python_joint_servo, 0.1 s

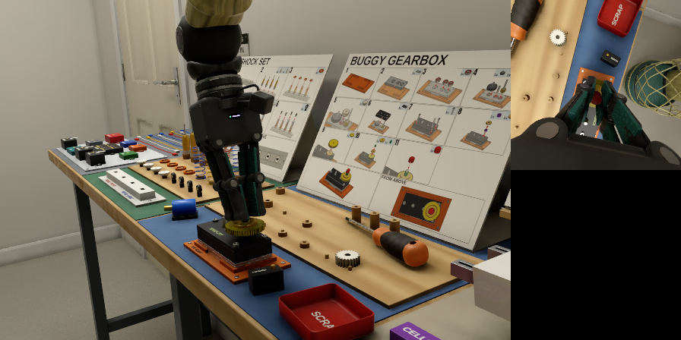R joints 120 16 38 103 -66 -62 -6, 698 -103 81, -9 -26 -96, -94 33 0, 13. Torso joints 709. Camera 214 -556 291, 73 64 -24, 65 -76 -6
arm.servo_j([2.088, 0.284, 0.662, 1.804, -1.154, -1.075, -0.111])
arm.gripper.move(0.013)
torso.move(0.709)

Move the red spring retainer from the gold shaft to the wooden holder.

arm.servo_j([2.082, 0.290, 0.672, 1.802, -1.160, -1.087, -0.108])
arm.gripper.move(0.008)
